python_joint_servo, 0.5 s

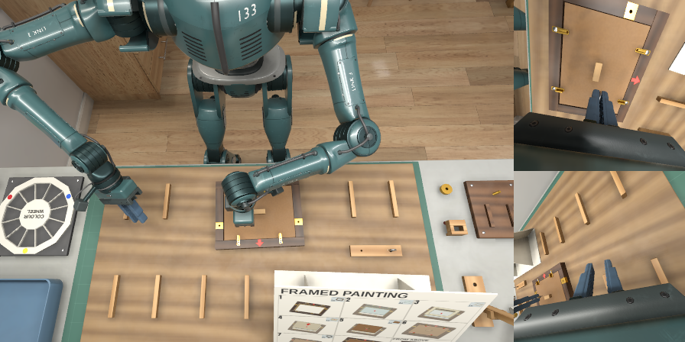R joints 94 70 -121 117 -123 32 79, 471 -256 105, 52 31 -80, -13 -89 -43, 20. L joints 62 18 -72 91 63 -99 -21, 452 39 91, 0 0 -100, 100 4 0, 3. Torso joints 427. Base. Camera 642 111 923, -35 -5 -94, -1 100 -5
right.servo_j([1.648, 1.222, -2.115, 2.050, -2.153, 0.556, 1.382])
right.gripper.move(0.020)
left.servo_j([1.078, 0.311, -1.253, 1.591, 1.098, -1.721, -0.361])
left.gripper.move(0.003)
torso.move(0.427)
base.move(0.000, 0.000, 0.000)

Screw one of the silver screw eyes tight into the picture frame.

left.servo_j([1.104, 0.033, -1.289, 1.240, 1.041, -1.641, -0.401])
left.gripper.move(0.000)
